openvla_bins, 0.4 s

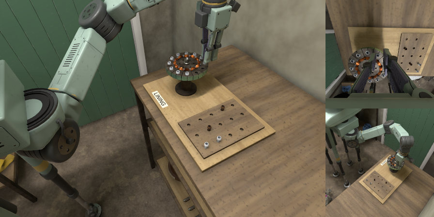R 141 -170 616, 6 68 73, 46 63 -63, 18. Base. Camera 501, -6 -68 -73

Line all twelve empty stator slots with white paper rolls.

132 174 83 130 148 149 39 128 128 128
